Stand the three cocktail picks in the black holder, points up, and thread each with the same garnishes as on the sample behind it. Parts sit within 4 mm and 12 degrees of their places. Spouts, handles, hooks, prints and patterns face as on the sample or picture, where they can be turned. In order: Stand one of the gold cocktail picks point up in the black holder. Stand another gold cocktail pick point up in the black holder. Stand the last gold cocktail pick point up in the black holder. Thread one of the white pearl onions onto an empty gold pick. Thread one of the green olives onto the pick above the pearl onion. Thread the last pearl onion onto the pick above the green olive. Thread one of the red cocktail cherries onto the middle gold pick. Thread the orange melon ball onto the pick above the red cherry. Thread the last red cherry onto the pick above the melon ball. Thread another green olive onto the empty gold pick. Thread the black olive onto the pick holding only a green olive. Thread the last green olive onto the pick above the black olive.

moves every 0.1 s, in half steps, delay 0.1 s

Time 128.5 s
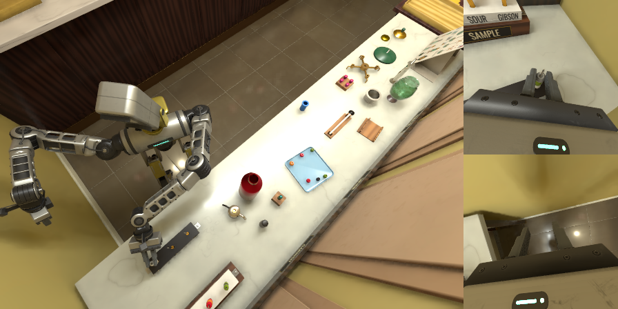C567 R317734275470591472433500574045e298702350 L429745232515560422402500481019e473705324

hold
hold
L500510500
L500506500504500500510
L500506500503500501509
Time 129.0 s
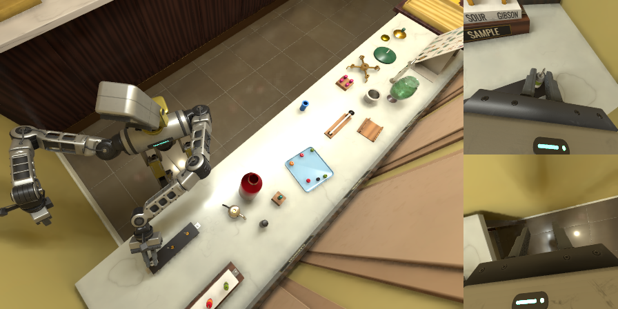C567 R317734275470591473433500574045e298702350 L429745232515561422402500481029e473705324

hold
hold
L501498502
L498496512
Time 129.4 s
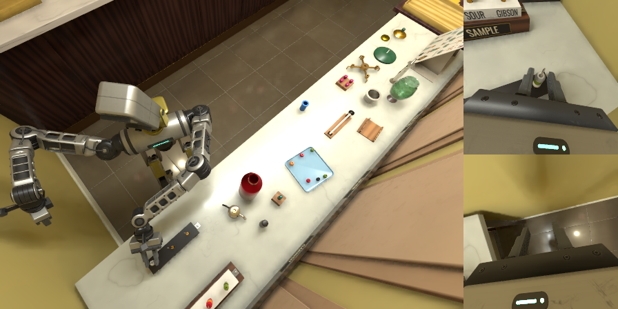C567 R317734275470591473433500574045e298702350 L429745232514561422402500481028e473705324

L498490527
L498476550
L501460568
L509440576e542442529
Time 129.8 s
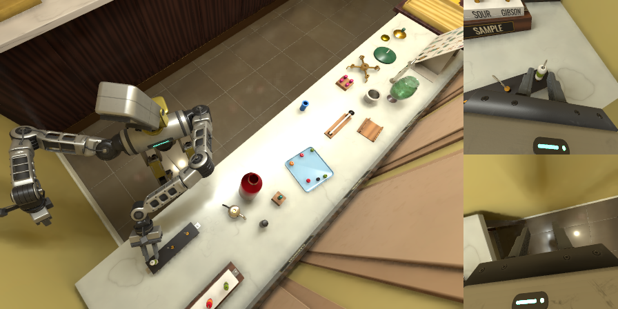C567 R317734275470591473433500574045e298702350 L428740242514561422402500482028e479699326

L520428578e545434538
L531424578e551440542
L537424578
L545426575
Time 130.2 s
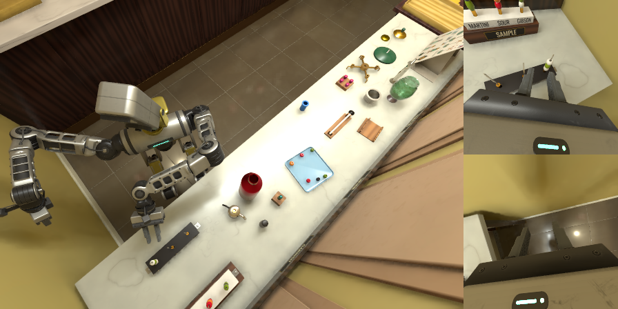C567 R317734275470591473433500574045e298702350 L433727256514561422402499482028e487689332

L552428572
L560432571
L566434568
L572438566
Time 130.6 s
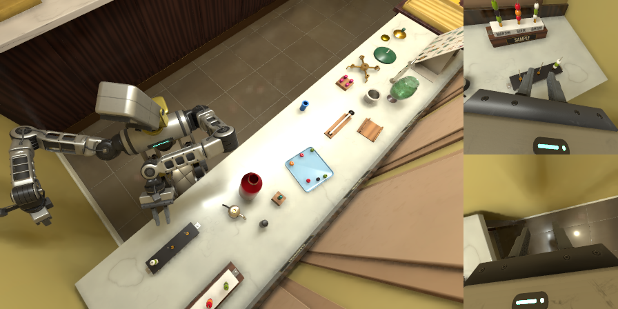C567 R317734275470591473433500574045e298702350 L445712271514561422402499482028e501681343

L576442562
L584446559
L587450556e564502576
L590456554502498499500e558508576
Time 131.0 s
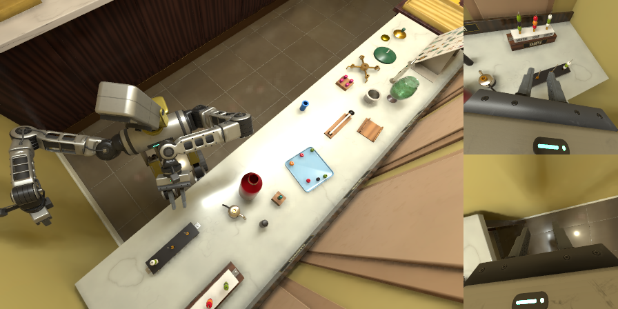C567 R317734275470591473433500574045e298702350 L462700284514561422402499481028e515679357

L593458551502496499500e553516574
L599464549503492501500e549522569
L600468546503488503500e541522565
L604474545505484502500
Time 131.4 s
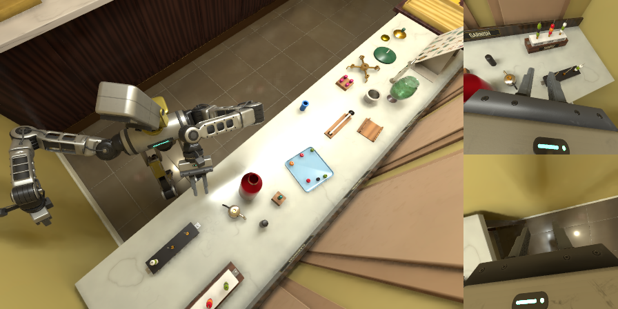C567 R317734275470591473433500574045e298702350 L485691296518562424403499476028e530683377

L608478543505482502500
L609484541505478502500
L611488540505476502500
L612494537507474502500
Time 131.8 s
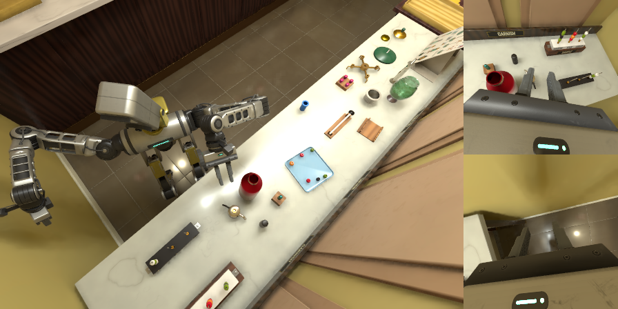C567 R317734275470591473433500574045e298702350 L508687305528566430407498462028e536689387

L614498537505472502500e513520538
L615504534505470502500e512520536
L614508532505468502500e510520530
L613514530504466500500
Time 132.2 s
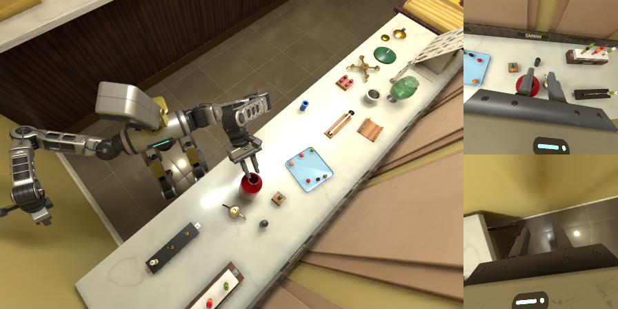C567 R317734275470591473433500574045e298702350 L529687312538569438416498446028e538693394

L613520530502466499500
L613526530502466499500
L612532527502464499500
L607540524501464497500
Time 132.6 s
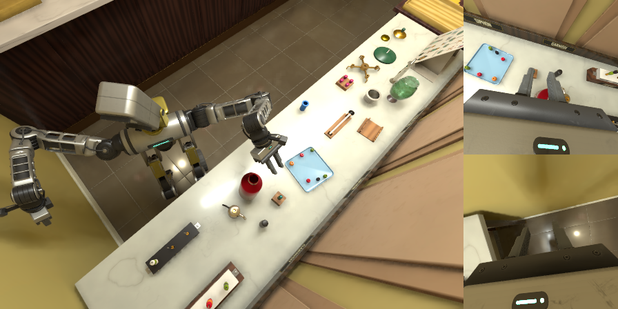C567 R317734275470591473433500574045e298702350 L557693318554570453435499424028e541700399

L604548523501464497500
L601554522500464496500
L598560519500466496500e505522513
L592568520498468494500
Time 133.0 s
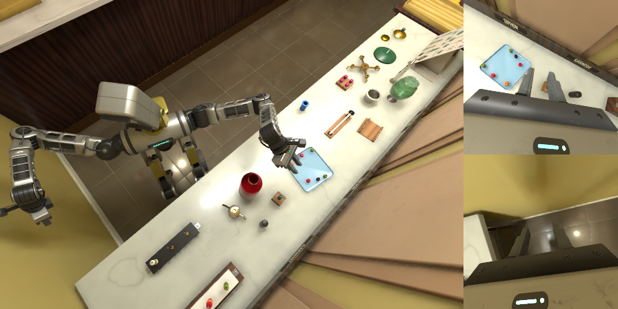C567 R317734275470591473433500574045e298702350 L576703322564569467454501411028e542704400

L585574518498468494500
L577584515498470494500
L569590511497474493500
L560596511497476493500
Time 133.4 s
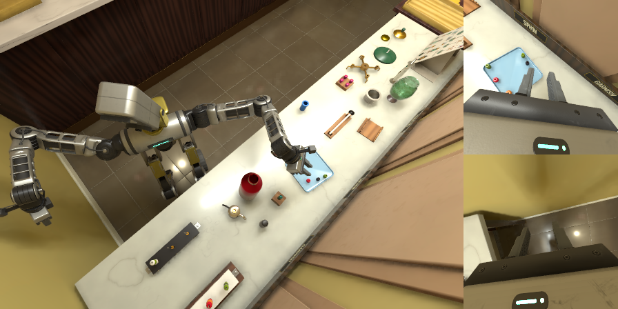C567 R317734275470591473433500574045e298702350 L594719326573566482475501403028e543709402

L550598508498480494500
L538600504499484496500
L529600503499488496500
L521594505499492496500e502514499
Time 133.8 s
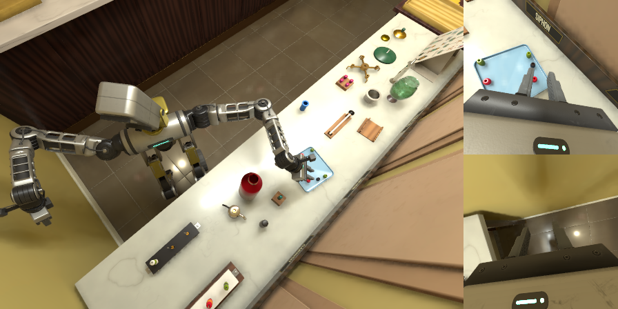C567 R317734275470591473433500574045e298702350 L604743327578563492490500401028e544717401

L517584504499494498500
L512560502
L506540500
L502518499
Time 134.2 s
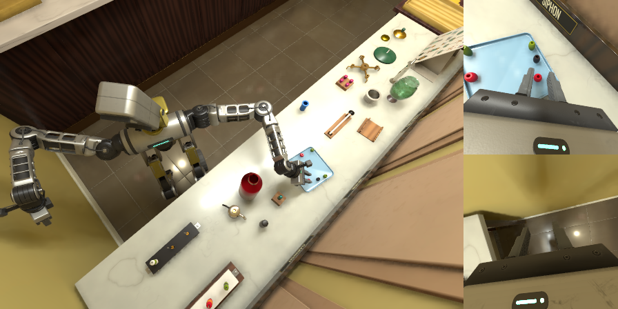C567 R317734275470591473433500574045e298702350 L607757328578562494492500400028e545719401

L500506500
hold
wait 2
L504506500
L511516500
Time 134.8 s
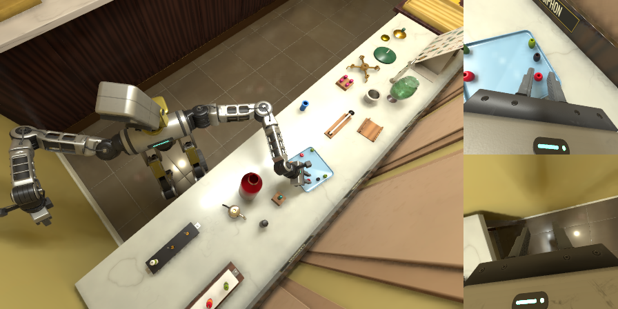C567 R317734275470591473433500574045e298702350 L607758328578562494492500400028e545719400

L514526499
L513532499499498498500
L508528499
L504520500
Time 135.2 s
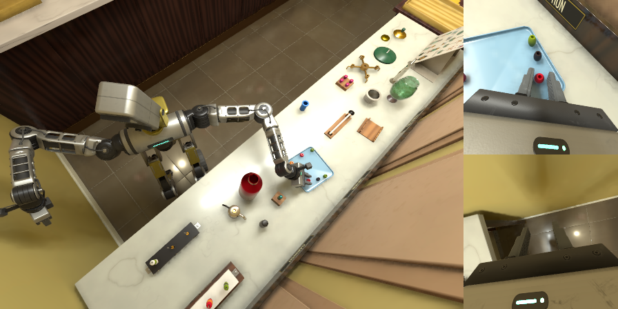C567 R317734275470591473433500574045e298702350 L610764328579562494493500400028e545720399

L500510500
hold
hold
L500500500500500500489
hold
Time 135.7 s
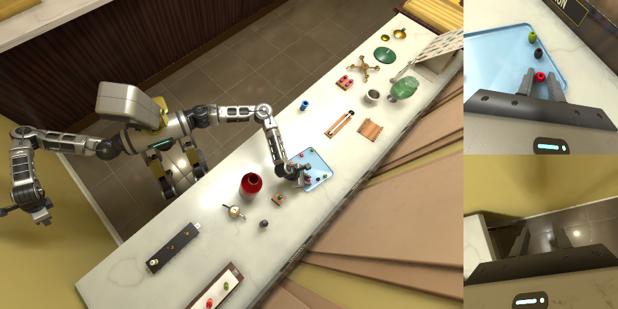C567 R317734275470591473433500574045e298702350 L610765328579561494493500400028e545721399

hold
hold
hold
hold
L499486498
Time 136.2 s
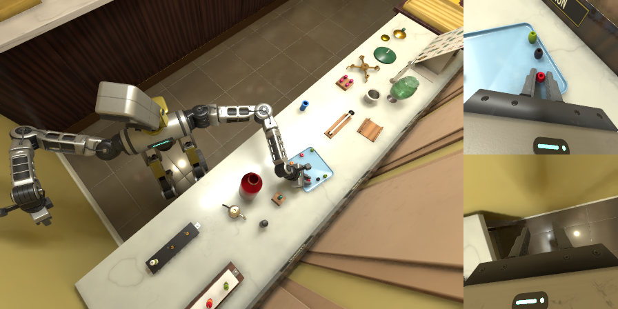C567 R317734275470591473433500574045e298702350 L610766328579561494493500400019e545721399

L499468498
L497440497501502502500
L493418494501504502500
L487400488501508502500
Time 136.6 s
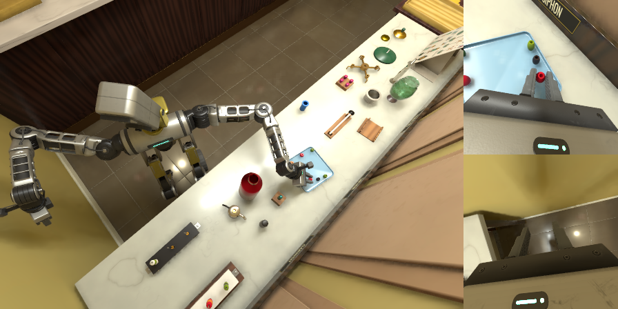C567 R317734275470591473433500574045e298702350 L609754327578562493492500400019e545719399

L477392485501512502500
L464392480501516504500e496468500
L454398477501520504500e496466495
L442406473501524504500e496470495
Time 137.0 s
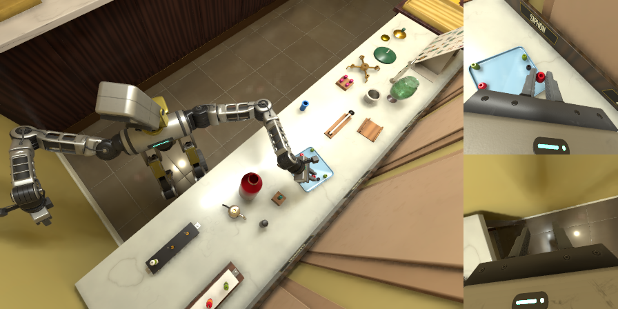C567 R317734275470591473433500574045e298702350 L604734324576564486482500402019e544714400

L431414472502526506500e495472493
L420422467501526504500e494472491
L412430464501528504500
L405440462501530504500
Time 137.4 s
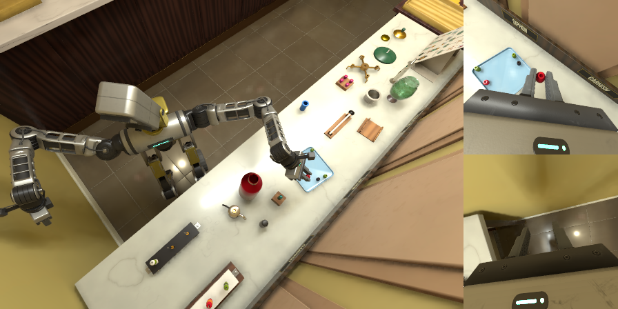C567 R317734275470591473433500574045e298702350 L588716317570566473464501407019e543708399

L401448462501530504500
L398456459499528503500
L395464458498528501500
L393472459498528501500e490472480
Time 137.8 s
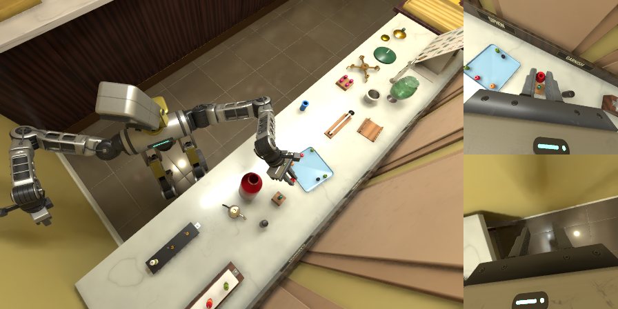C567 R317734275470591473433500574045e298702350 L567705309562567459445500417019e542703395

L391476459498528501500
L389482458498528501500
L388490456500526500500
L390494456499524498500
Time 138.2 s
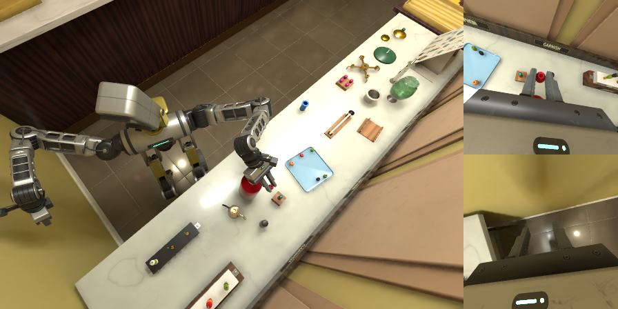C567 R317734275470591473433500574045e298702350 L540701299551567446427499431019e539696388

L390498456497524499500e483472462
L390502456496524500500
L391506457497522499500
L390512456497520499500
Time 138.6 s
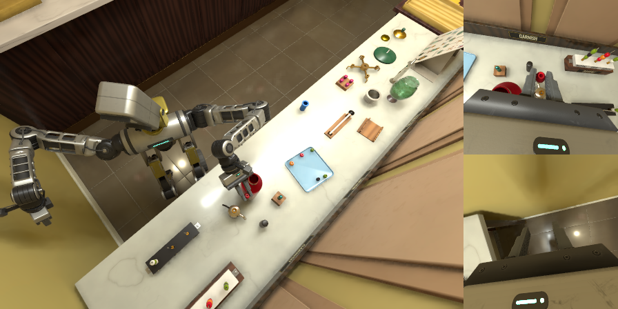C567 R317734275470591473433500574045e298702350 L519700291543565437418499443019e536692381

L392514455497520497500
L394518454497518497500
L395522453497516499500e459480439
L395526453497512499500e451478437
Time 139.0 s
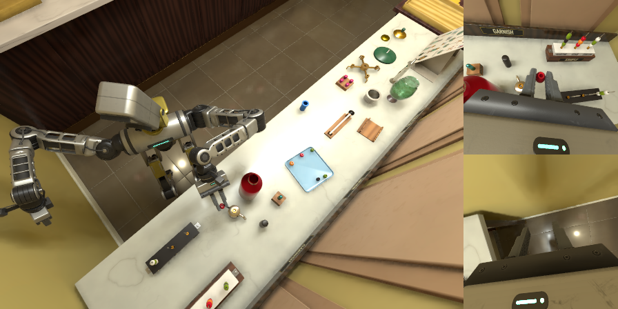C567 R317734275470591473433500574045e298702350 L496704282535563431411500455019e530688368

L397530453497510499500
L399534452
L404538452498504501500
L405542451
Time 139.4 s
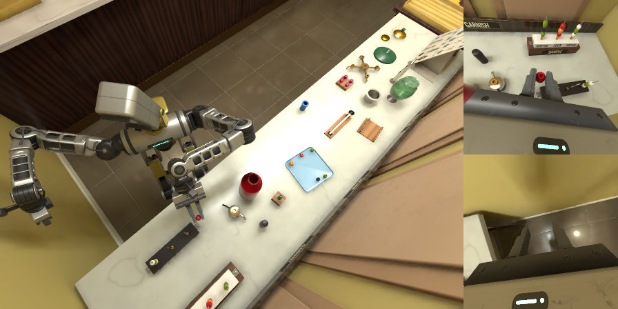C567 R317734275470591473433500574045e298702350 L474711272531562428408500460019e518685354

L407546451
L412550451
L418554451
L428552453
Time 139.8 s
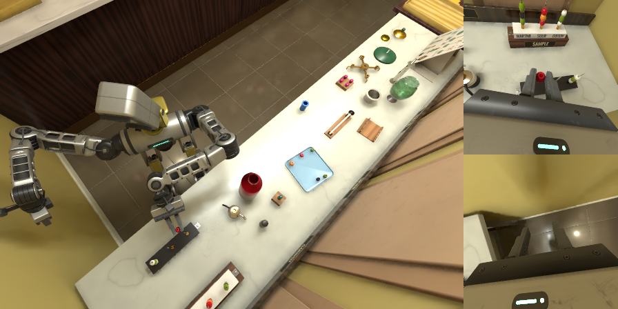C567 R317734275470591473433500574045e298702350 L453722260531562428408500460019e498688336

L436548459e433520462
L453536469
L471522481
L486510491
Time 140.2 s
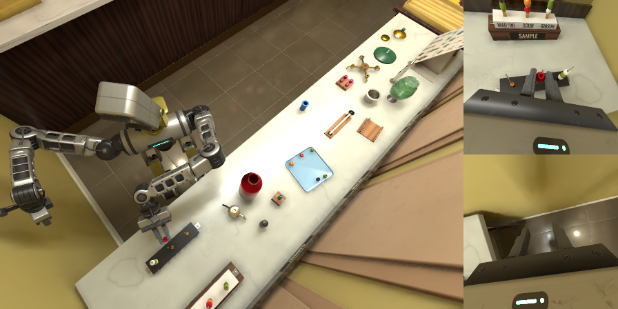C567 R317734275470591473433500574045e298702350 L442730253531562428408500461019e487692330

hold
hold
hold
hold
L509502484
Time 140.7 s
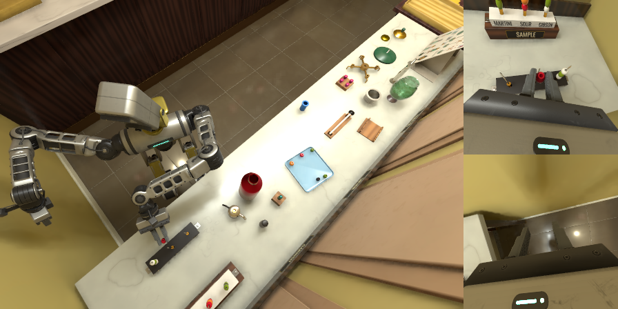C567 R317734275470591473433500574045e298702350 L441731253531562427408500461019e486692330

L517502467
L517506467
L511506478
L506508489
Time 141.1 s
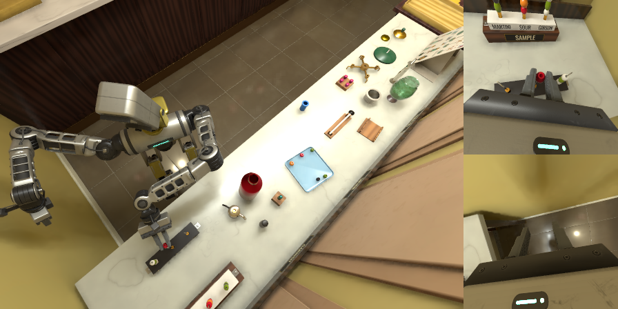C567 R317734275470591473433500574045e298702350 L444731248531562427408500461019e486694329

L504508494
L501508497
L500508500
L500510500
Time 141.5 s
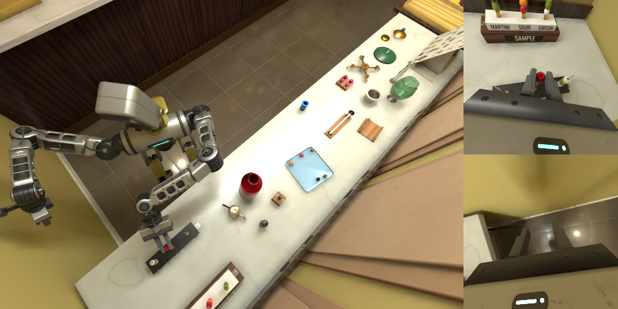C567 R317734275470591473433500574045e298702350 L445733246531562427408500461019e486695329

L500512500
L500514500
L500512500
L500510500
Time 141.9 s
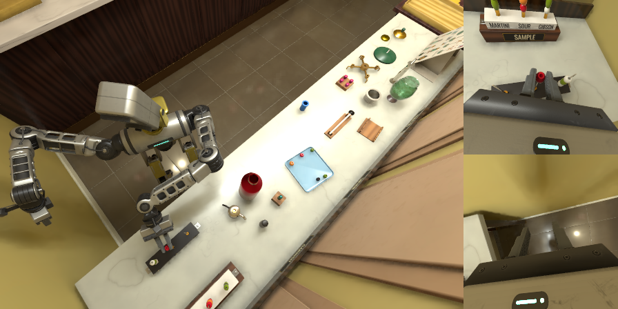C567 R317734275470591473433500574045e298702350 L445735246531561427408499461019e486696328

L500508500502500499500
hold
hold
L500516500
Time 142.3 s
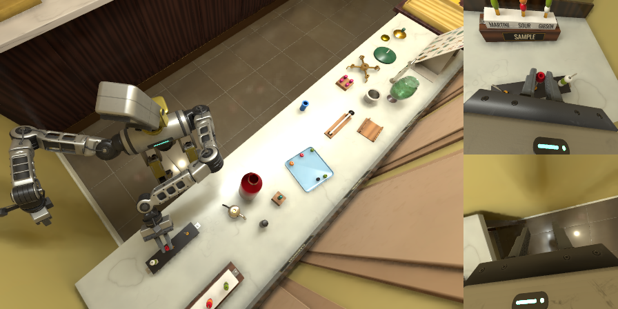C567 R317734275470591473433500574045e298702350 L445735246531561427408500461019e486696328

L500526500
L500542500
L500552500
L500560500
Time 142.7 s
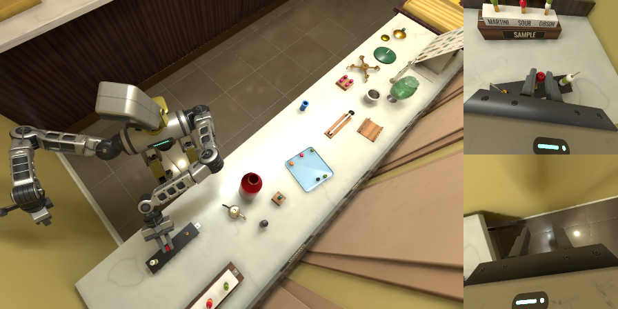C567 R317734275470591472433500574045e298702350 L445740246531561427408500461019e487699327

L500562500
L498562501
L498558501
L500550500
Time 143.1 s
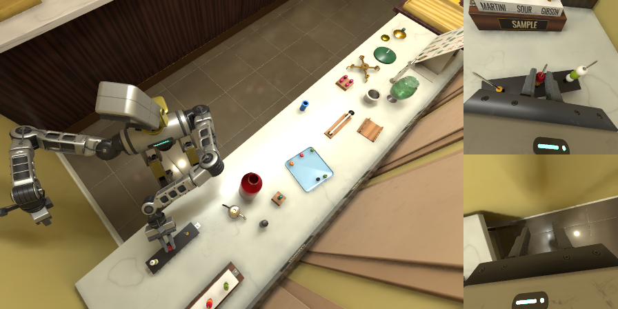C567 R317734275470591472433500574045e298702350 L445751246531561427408500461019e487704326

L500538500
hold
L500512500
hold
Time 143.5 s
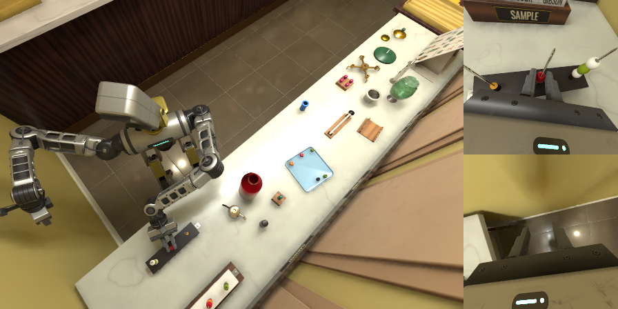C567 R317734275470591472433500574045e298702350 L445755246531560427408500461019e486706325

hold
L500510500
L500506500503500501510
hold
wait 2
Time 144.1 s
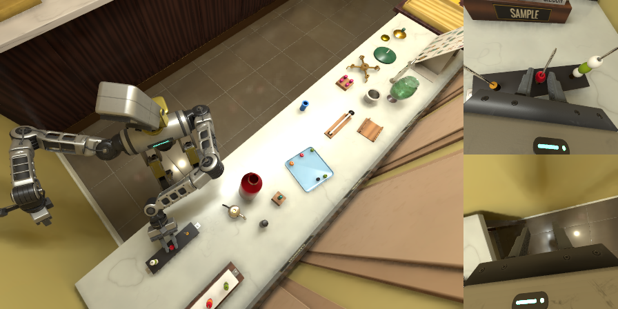C567 R317734275470591473433500574045e298702350 L445756246531561427408500461029e487706325

L499498503
L496496512
L493490524500500500503
L492474546e511470513
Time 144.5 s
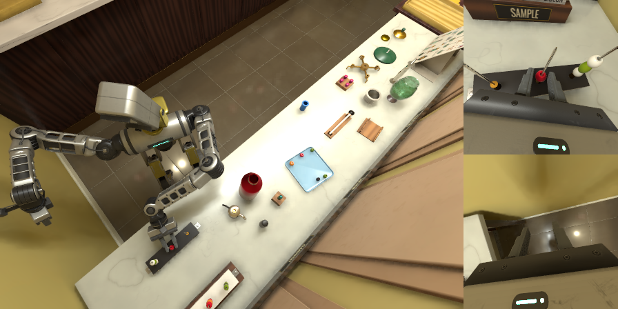C567 R317734275470591473433500574045e298702350 L444756247531561427408500461029e487706325

L500458565e523456521
L515440571
L531428572
L545424570
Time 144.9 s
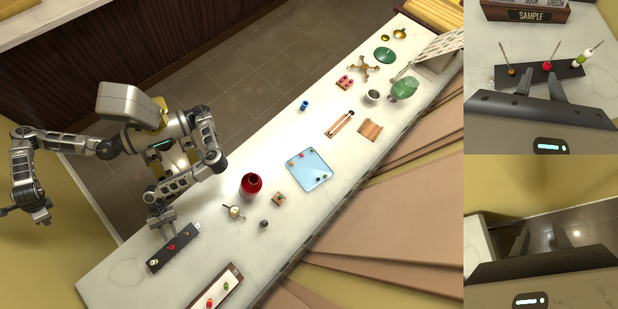C567 R317734275470591473433500574045e298702350 L446746261531561427408500461032e495695331

L553424567
L558428565
L563432566
L569436565e566470573
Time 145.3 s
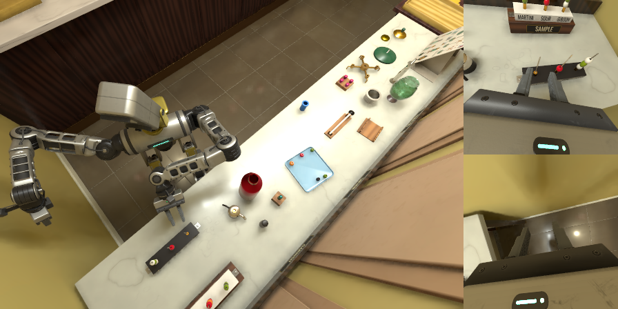C567 R317734275470591473433500574045e298702350 L455732274530561427408499461032e505689340

L573438564
L576442562
L582448560502496499500
L586452559502494499500
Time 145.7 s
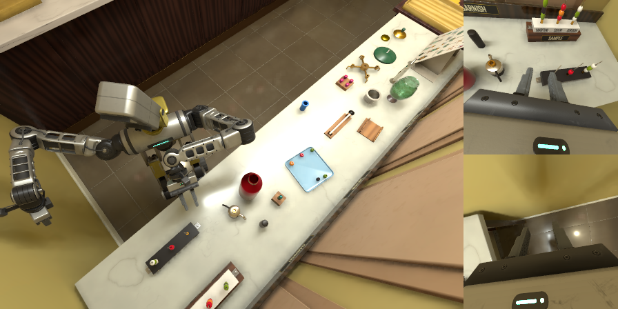C567 R317734275470591473433500574045e298702350 L470719287530561427408499461032e520685356

L588454558503492501500
L591458556503488501500e545514587
L593464556503486501500e538518586
L595468555502484499500e535526578
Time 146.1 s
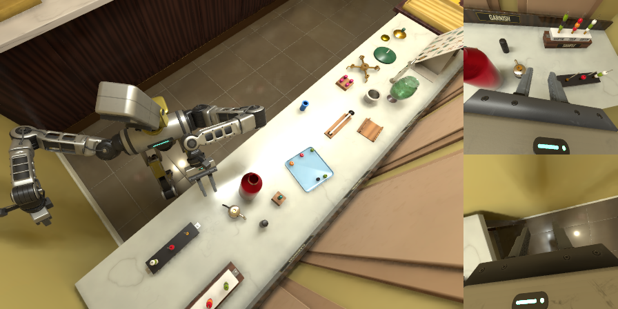C567 R317734275470591473433500574045e298702350 L491708301535563430411500455032e533688379

L597472554502484499500e531532574
L601478554503482501500e526536571
L603482554501480502500e521538569
L602488552500480500500e517540564
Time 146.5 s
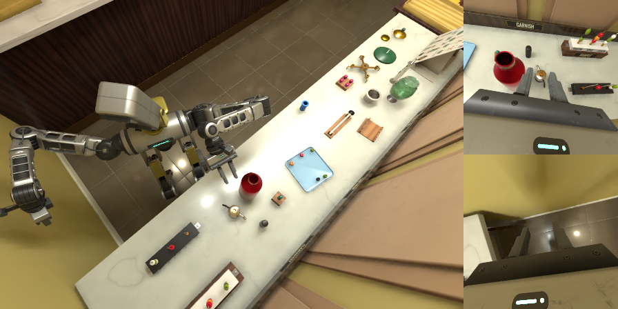C567 R317734275470591473433500574045e298702350 L513702313543564436417499444032e539696394

L604494551502478499500e512538558
L604500551502476499500
L604506551502476499500
L604514551500476500500
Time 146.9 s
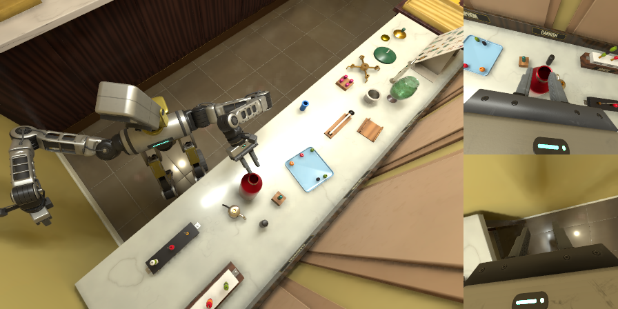C567 R317734275470591473433500574045e298702350 L532701322551564443425500433032e541702403

L603522549499476498500
L601532548499476498500
L598542547499478498500
L593552545499478498500
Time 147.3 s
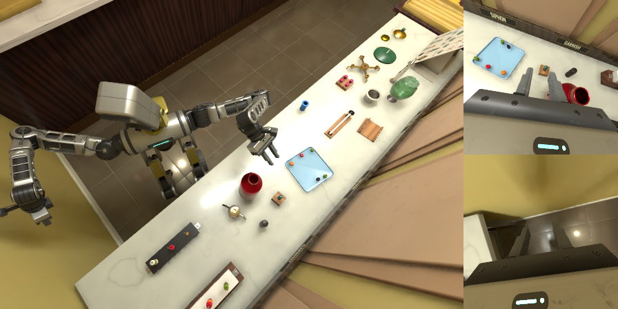C567 R317734275470591473433500574045e298702350 L554706333560564452438500421032e542713413

L586560543499478498500
L578570540499480496500
L571580538499484496500
L559588535499486498500
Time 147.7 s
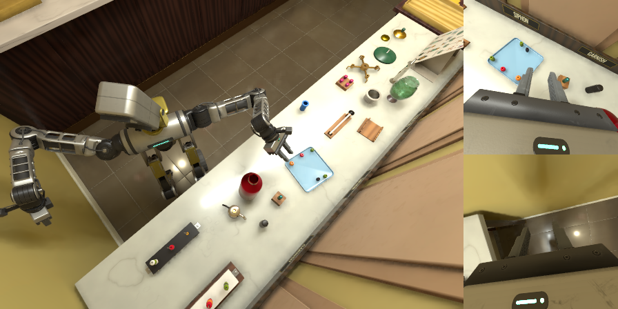C567 R317734275470591473433500574045e298702350 L573719342568563462451500413032e540723423

L549594530499490498500e476538542
L538596526499494498500e475538540
L530596522e474532538
L520592518500498500500e478522530
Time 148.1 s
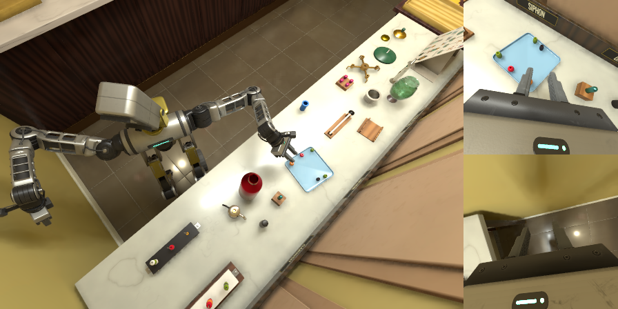C567 R317734275470591473433500574045e298702350 L584738348572562467458500409032e535731433

L514584514
L508562510
L506540509
L501518504
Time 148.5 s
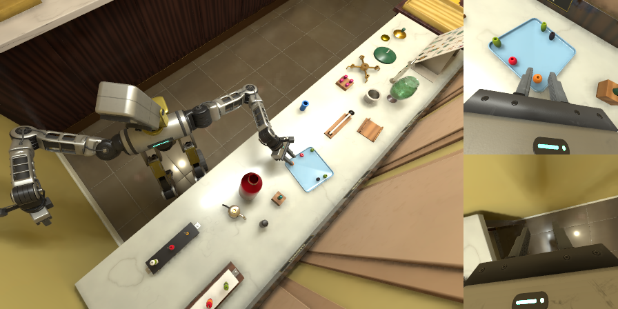C567 R317734275470591473433500574045e298702350 L588756351572562468459500409032e531734438

hold
hold
hold
hold
L505506496500508500500
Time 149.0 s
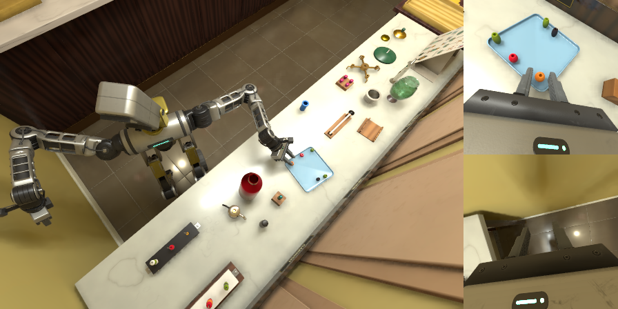C567 R317734275470591473433500574045e298702350 L588758352572562468459500409032e530735439

L508512493500516500500
L512522491500520500500
L511528489498522501500
L509530494498516501500
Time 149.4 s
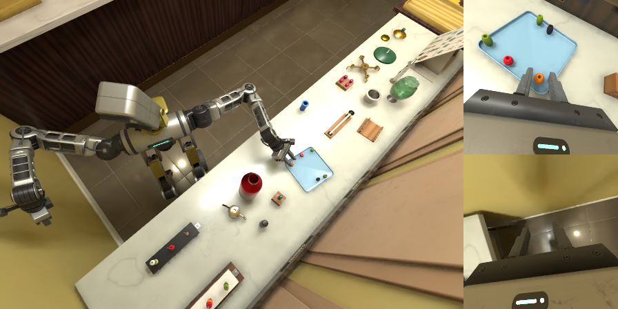C567 R317734275470591473433500574045e298702350 L590761350568562459448500414032e529735440

L502524499500508500500
L499514498
hold
L500500500
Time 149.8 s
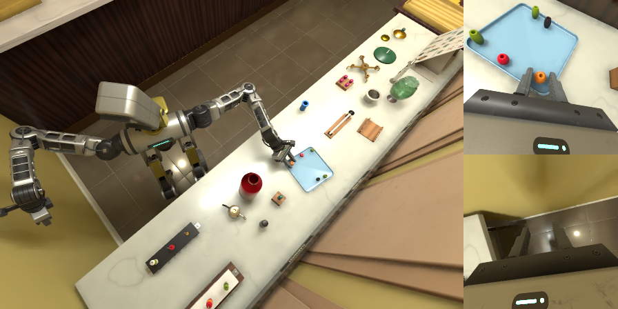C567 R317734275470591473433500574045e298702350 L590766350565562455444500417032e528735441

L500500500500500500482
hold
L500500500
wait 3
L497486499
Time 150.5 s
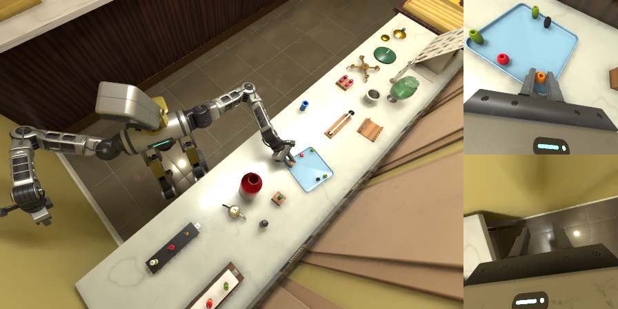C567 R317734275470591473433500574045e298702350 L590766350565562455444500417022e528735441

L496468495e504502494
L486442486e510500487
L478422477e517494478
L469406469e525484466
